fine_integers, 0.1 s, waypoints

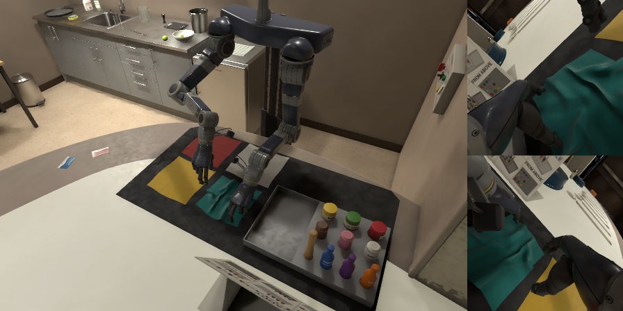R 489 91 99, 1 1 -100, 87 49 1, 75, tips 15 2 125, 24 92 126, 6 92 125, -10 40 66, -22 39 60. L 489 270 13, 2 1 -100, -100 -9 -2, 96, tips 15 14 122, 23 -104 125, 7 -104 125, -10 -41 66, -22 -39 59. Base. Camera 1011 797 989, -51 -53 -67, -69 72 -4
48933,9077,9944,15801,27058,195,7466,1500,207,12473,2385,9189,12567,602,9158,12533,-984,4029,6618,-2161,3899,5993,48888,26988,1312,-23066,21045,-205,9600,1527,1420,12229,2345,-10436,12478,654,-10444,12517,-979,-4070,6555,-2157,-3924,5931,0,0,0

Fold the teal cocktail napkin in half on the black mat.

48988,9096,9916,15897,26986,277,7435,1515,150,12486,2381,9203,12576,601,9174,12534,-989,4035,6542,-2145,3951,5984,49124,27028,1036,-23002,21186,-179,9600,1531,1132,12301,2348,-10583,12460,648,-10963,12508,-979,-4069,6564,-2139,-3926,5939,3,12,6
